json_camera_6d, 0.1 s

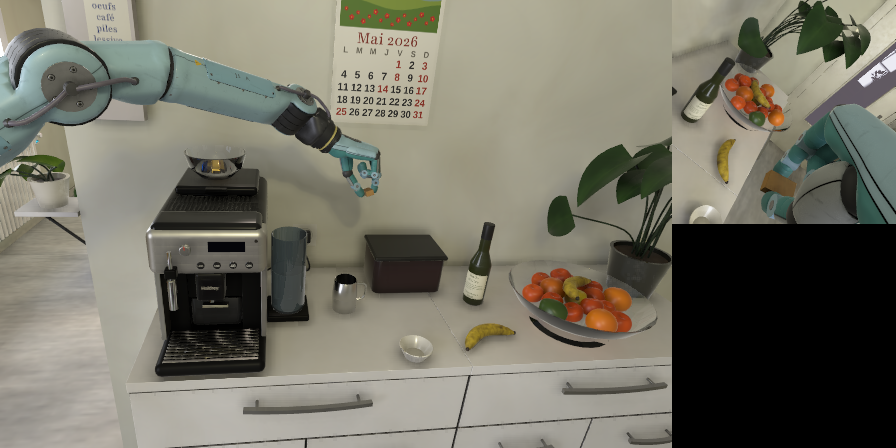R 67 -77 924, 23 88 42, 93 -32 15, 4, tips 15 33 124, 15 61 126, 6 44 65, -10 42 58, -22 41 52. Camera 707, 6 -92 -39
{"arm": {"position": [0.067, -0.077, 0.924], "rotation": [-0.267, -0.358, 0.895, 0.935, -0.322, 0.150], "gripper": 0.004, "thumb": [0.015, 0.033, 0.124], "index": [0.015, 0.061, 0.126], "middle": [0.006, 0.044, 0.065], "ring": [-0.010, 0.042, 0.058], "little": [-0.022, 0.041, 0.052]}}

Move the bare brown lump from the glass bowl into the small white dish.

{"arm": {"position": [0.125, -0.035, 0.914], "rotation": [-0.282, -0.374, 0.884, 0.922, -0.361, 0.141], "gripper": 0.000, "thumb": [0.015, 0.041, 0.122], "index": [0.016, 0.053, 0.124], "middle": [0.006, 0.044, 0.065], "ring": [-0.011, 0.042, 0.057], "little": [-0.021, 0.041, 0.052]}}
